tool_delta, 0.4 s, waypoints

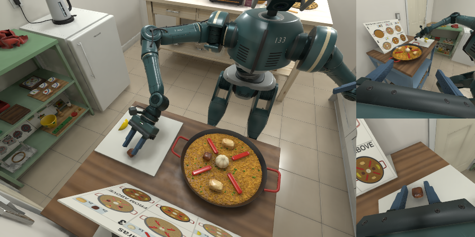R -187 607 376, -54 56 -62, -76 0 65, 42. L 572 429 452, -94 31 -10, -3 22 98, 110. Base. Camera 664, -1 76 65, 100 1 0

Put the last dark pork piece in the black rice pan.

R489500513515500490500 L500500500 B500500500
